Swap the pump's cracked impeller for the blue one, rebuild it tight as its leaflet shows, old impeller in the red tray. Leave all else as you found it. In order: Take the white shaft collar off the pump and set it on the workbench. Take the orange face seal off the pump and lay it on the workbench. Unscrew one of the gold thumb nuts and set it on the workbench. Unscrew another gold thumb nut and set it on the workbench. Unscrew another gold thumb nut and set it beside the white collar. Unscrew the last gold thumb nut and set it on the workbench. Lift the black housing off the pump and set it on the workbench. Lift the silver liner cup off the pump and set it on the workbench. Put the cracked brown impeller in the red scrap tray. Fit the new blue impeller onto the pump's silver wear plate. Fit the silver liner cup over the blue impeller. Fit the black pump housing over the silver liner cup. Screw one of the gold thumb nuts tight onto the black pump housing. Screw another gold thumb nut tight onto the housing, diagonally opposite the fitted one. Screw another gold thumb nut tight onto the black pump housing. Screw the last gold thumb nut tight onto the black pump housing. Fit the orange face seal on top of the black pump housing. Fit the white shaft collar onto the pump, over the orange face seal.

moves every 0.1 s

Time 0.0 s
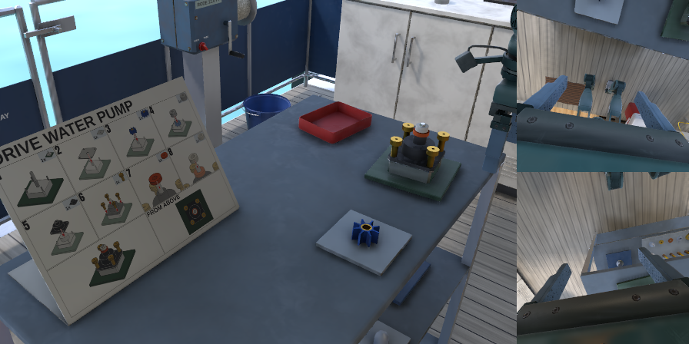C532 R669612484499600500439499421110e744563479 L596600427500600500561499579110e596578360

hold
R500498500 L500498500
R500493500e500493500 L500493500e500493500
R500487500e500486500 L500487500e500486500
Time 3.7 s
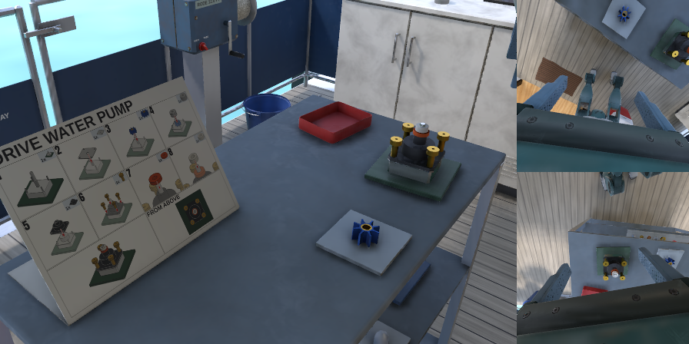C532 R639573495500600499468499405110e714525513 L588562417500600501532499595110e608540354

B516464565
B516464565
B516465563
B515466560
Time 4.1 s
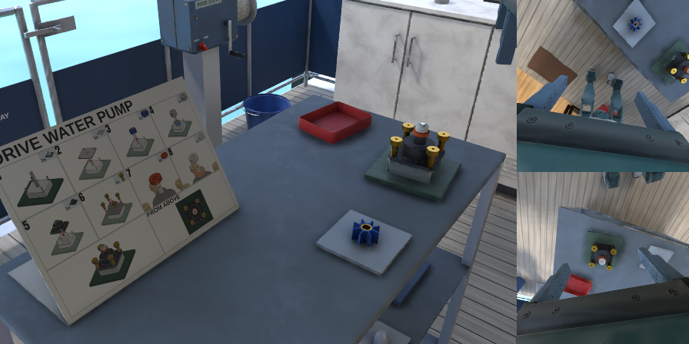C532 R620573497500600499487499401110e690525529 L584562411500600501513499599110e617540353

B514468557
B513471552
B512475546
B510478540
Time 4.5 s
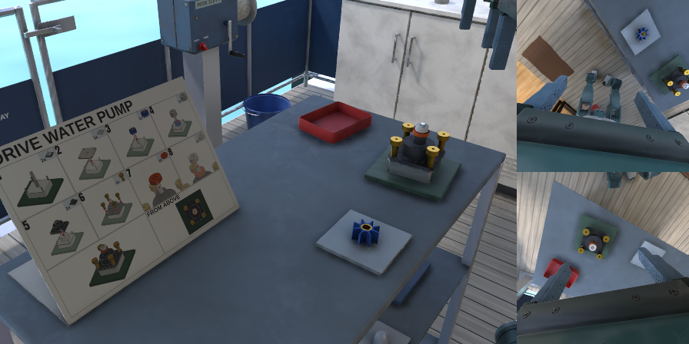C532 R604574496500600499502499400110e668525538 L583562405500600501498499600110e624540353

B507482533
B505486525
B504491516
B502495507
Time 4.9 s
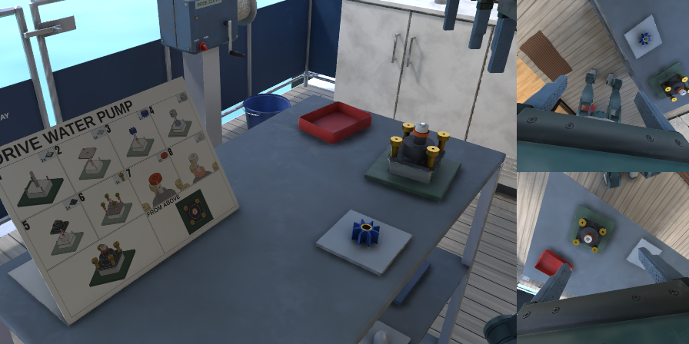C532 R598574495500600499509499400110e657525542 L582562403500600501491499600110e628540354

hold
hold
hold
hold
hold
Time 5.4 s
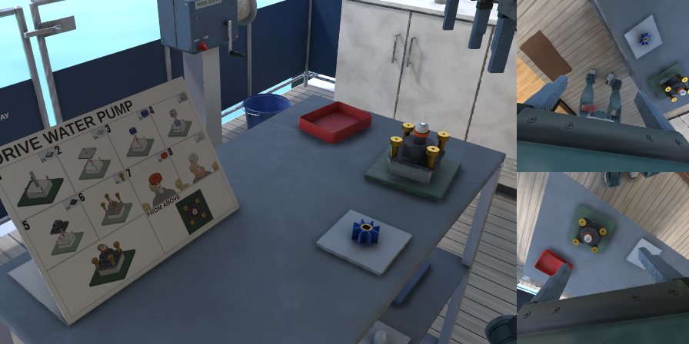C532 R598574495500600499509499400110e656525542 L582562403500600501491499600110e628540354

hold
hold
R500500501
R500500504500502500500
R500499509500505501500
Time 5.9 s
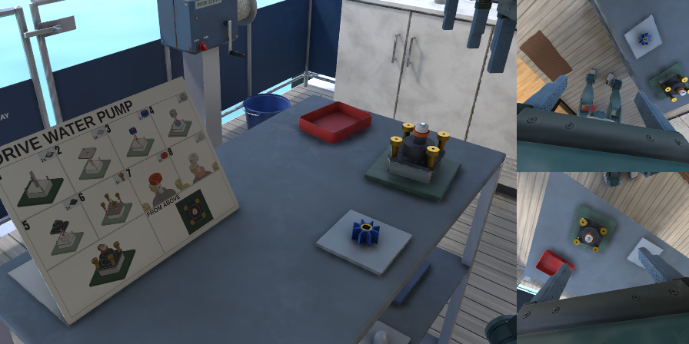C532 R598573496500600499506499400110e657525543 L582562403500600501491499600110e628540354

R501499515500508502500
R501499521500512502500e513504509
R502499526500515502500e516504510
R503500530499517502500e518507513
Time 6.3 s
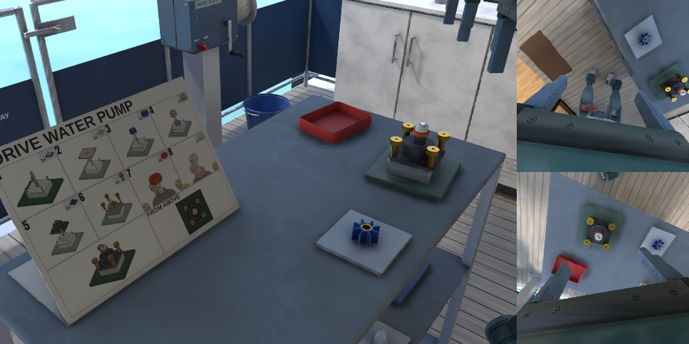C532 R598573506496600499487499401110e662527546 L582562403500600501491499600110e628540354

R505502534498519502500e520511516
R506504537498521502500e521514517
R508507538497523502500e522517518
R510511537496524501500e522520518
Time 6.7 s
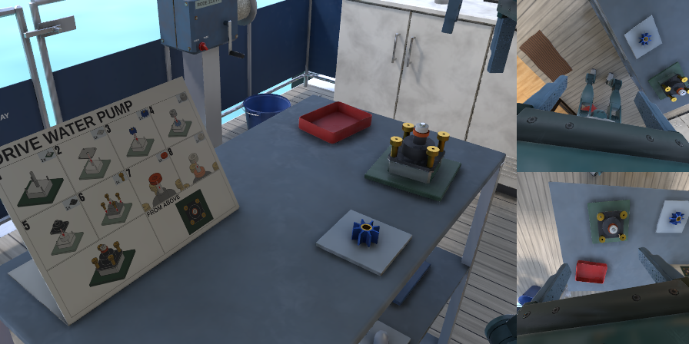C532 R601575522493600496456493411110e671533554 L582562403500600501491499600110e628540354

R511516536496524500500
R511520532495524499500
R510524528494524498500
R508528522494523497500e511532515
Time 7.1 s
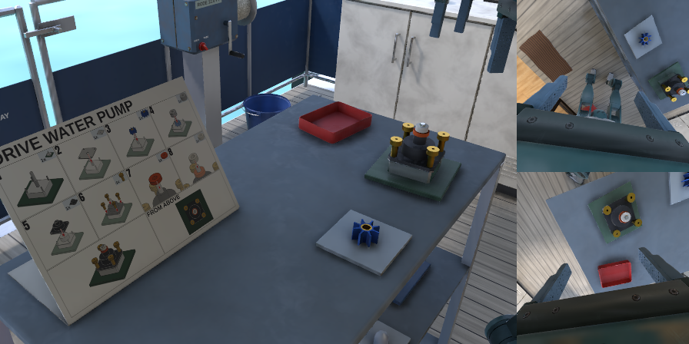C532 R606585535492599490427487433110e679546562 L582562403500600501491499600110e628540354

R507531516494522496500e506534514
R504533509493520495500e502537513
R501533502494518495500e496536510
R498533495495516494500e491535508
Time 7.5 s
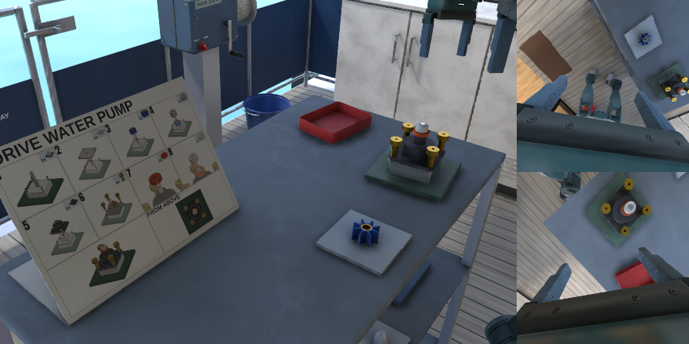C532 R607599538495598482410488459110e680561568 L582562403500600501491499600110e628541354

R496531489496514494500e487534506
R493529484497512494500e482532504
R491526481499511494500e478527502
R489522478501509495500
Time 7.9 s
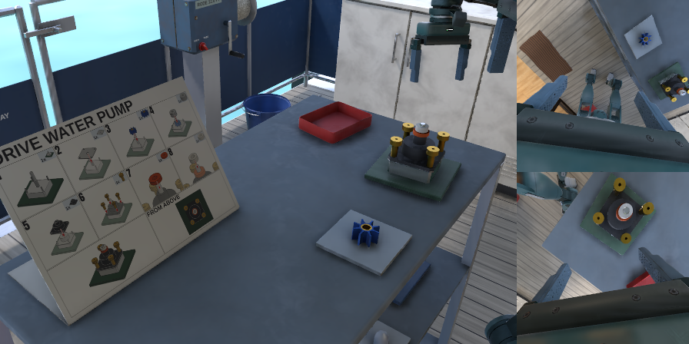C532 R603611531500598479403495477110e673575569 L582562403500600500491500600110e628540354

R489518476502507496500
R489514475503506497500e474514495 Le500500500
R489511476504506498500e473508494
R489508476506505499500e473504493
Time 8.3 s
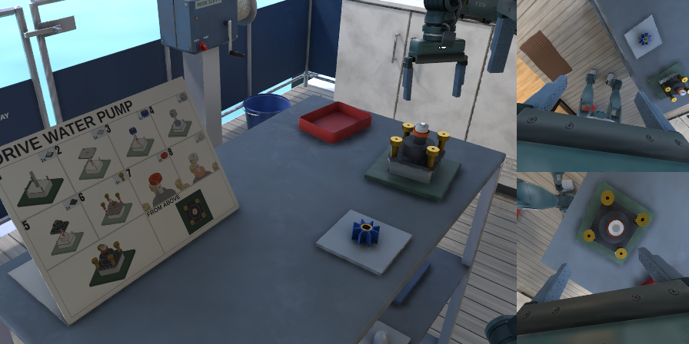C532 R599617520502599484401500486110e661581567 L582561403500600500491500600110e628540354

R491507479506504499500e475501493
R492504483506503500500e478497493
R493502485506503501500e481497493
R493500487506503501500e483497494
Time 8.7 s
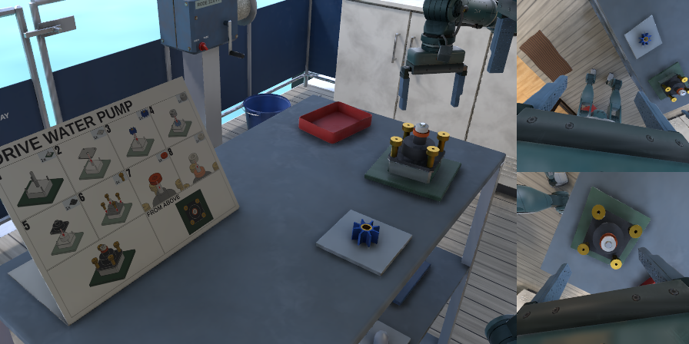C532 R595618513502600493400501491110e652581564 L582561403500600500491500600110e628540354

R494500489505503501500e485496494
R495500492504502501500e488496495
R497500494503501501500e491496496
R499500496502501501500
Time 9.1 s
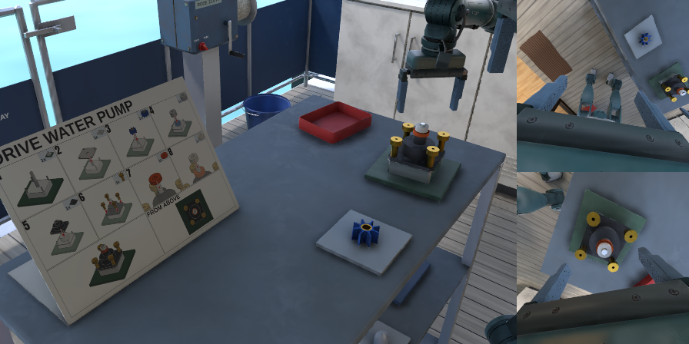C532 R593618510500600499400500494110e646579562 L582561403500600500491500600110e628540354

R499499498
hold
hold
hold
R500510501500500501460
